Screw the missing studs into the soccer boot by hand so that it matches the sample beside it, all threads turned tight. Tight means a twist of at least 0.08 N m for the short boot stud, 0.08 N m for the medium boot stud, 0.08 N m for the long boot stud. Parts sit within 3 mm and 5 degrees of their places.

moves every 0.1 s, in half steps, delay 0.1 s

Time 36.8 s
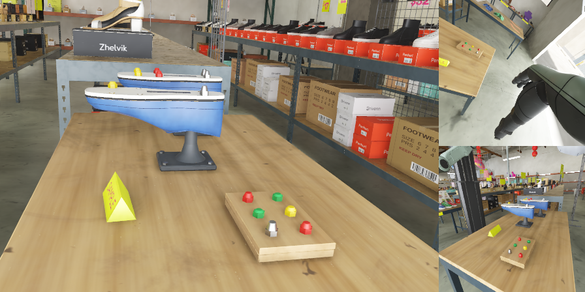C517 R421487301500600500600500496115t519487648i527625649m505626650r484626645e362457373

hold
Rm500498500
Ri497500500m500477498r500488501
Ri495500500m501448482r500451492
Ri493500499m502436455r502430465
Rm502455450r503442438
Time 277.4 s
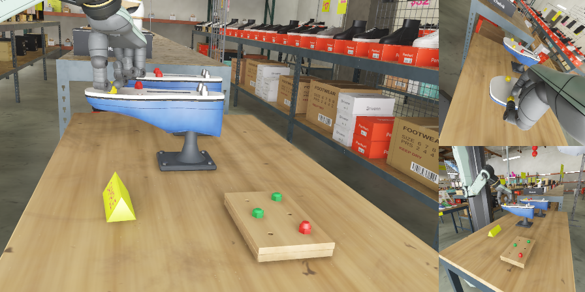C517 R452534443500600500527500596007t523538629i524575631m508552589r486549579e368507414

R498500500500508500500t500503500i501495500
R500500500500540500500t500498500i500499500
R500500498498570500500t501502498i501496498m500500499r500500499
R498500498498578498500t501507496i501493496m500500496r500500496
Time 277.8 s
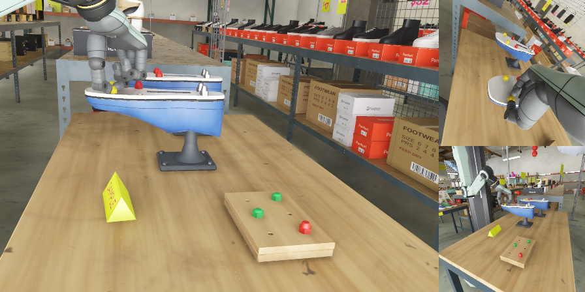C517 R452535443499600500547501588004t522539629i524571631m508552589r486549579e364507414

R498500498500574498500t502510495i502491495
R498500498500568498500m500500496r500500496
R498500498500562498500t502510496i502489495m500500496r500500497
R496500500500556498500t501510496m500500496r500500497
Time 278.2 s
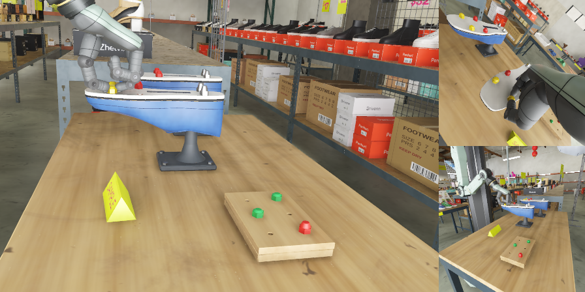C517 R451535443499600500586501551002t523540628i525571631m508552585r486549574e349506412

R496500500500554498500m500500496r500501497
R498500500500554500500m500500496r500501497
R498500500498554500500
R496500500498554500500m500500497r500501497
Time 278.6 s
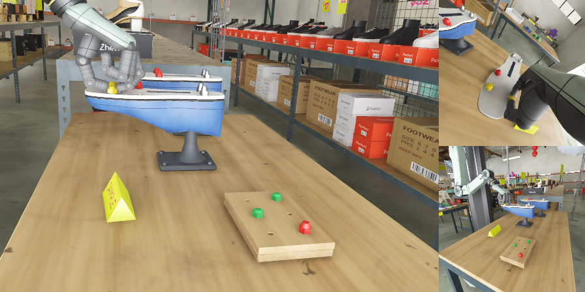C517 R451535442500600500599500511002t523540628i524571631m508552579r486550571e345505407

R496500500500556500500
R498502500500562500500i502489494m500501498r500501498
R498502502498566502500
R498502502498572502500
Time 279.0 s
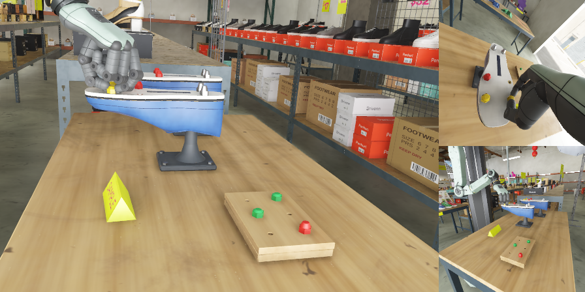C517 R450535442500600500594500466002t523541628i524571631m508553577r486551568e350506405

R498500502500574500500
R498500502500548500500
hold
hold
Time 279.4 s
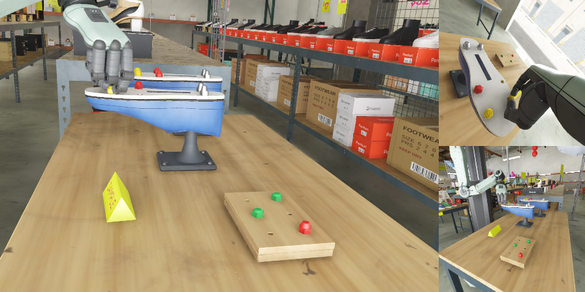C517 R450535443501600500572500430002t523541628i524571632m508553576r486551568e361507410

R500498500t500507497i501492495r500501500
R500496500500492502500t500502499i500497498r500501500
R502496500500464502500t500499500i500501500r500499500
R502496500500436500500r500499500
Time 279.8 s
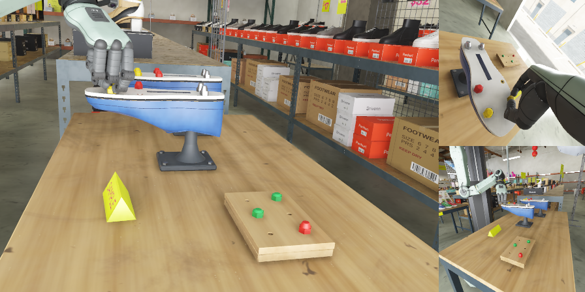C517 R450534443499600500576500435002t522540628i524571631m508553576r486552568e361507410

R500498498500428500500t500499500
R500500498500432500500t500499500i500502500
R502500500502436498500t500497500i500504500
R502500502502440498500i500504500
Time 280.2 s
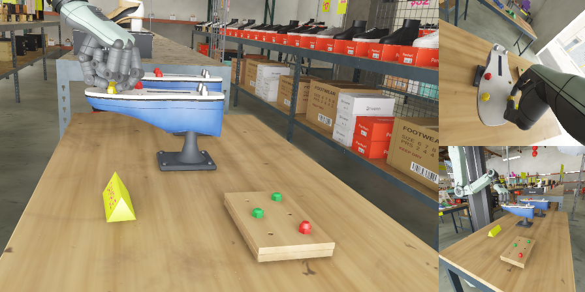C517 R450534442499600499598501482005t523539628i524573631m508553576r486551568e351506405

R502500502502444498500t500499500i500504500m500500502r500500502
R502500500502446500500i500501499m500499507r500499506
R502500500500446500500m500498509r500497508
R502500500500444500500m500499508r500498508
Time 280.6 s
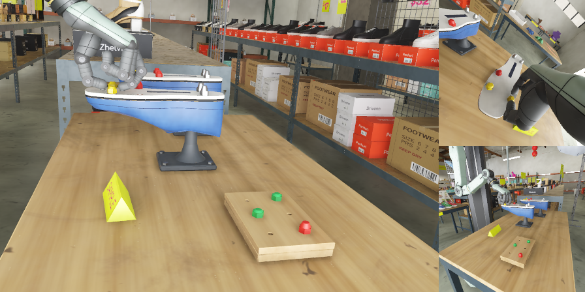C517 R451534443499600500597501525008t523537628i524576631m508552581r486550572e345505408

R502500500502442500500m500500506r500499506
R502500502502440500500m500501504
R502500502500436500500i499499500
R500500502500430502500
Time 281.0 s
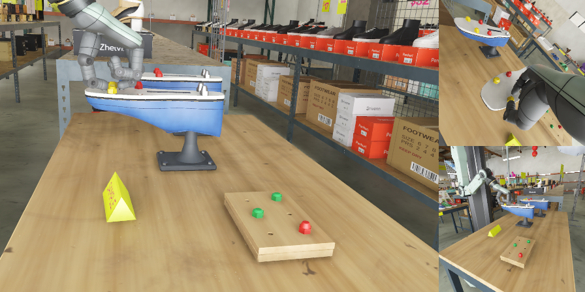C517 R451534443500600500575500566008t523538628i524576631m508552589r486548579e350506412

R500500502500422502500
R502500502500416502500
R502500500500438502500
R500500500500474502500
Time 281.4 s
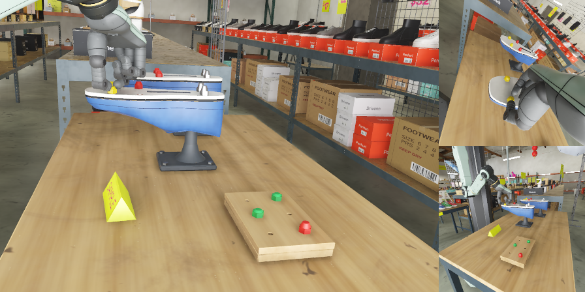C517 R452534444500600500527500596007t523538628i524576631m508552589r486548579e366507414

hold
hold
hold
R502500500
